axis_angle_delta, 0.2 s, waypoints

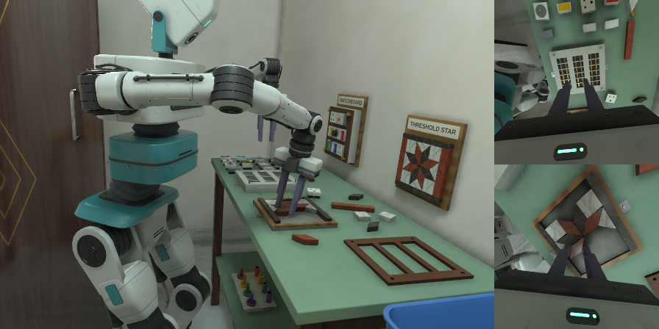R 446 40 34, -16 4 -99, 95 -25 -17, 36. L 301 331 182, 0 0 -100, 86 52 0, 33. Base. Camera 594 -890 392, -27 93 -25, 95 30 6

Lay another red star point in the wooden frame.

right position: 0.0 0.0 -0.1; rotation: -0.05 -0.99 -0.16 0.1; gripper: 4.1
left position: 0.0 0.0 0.0
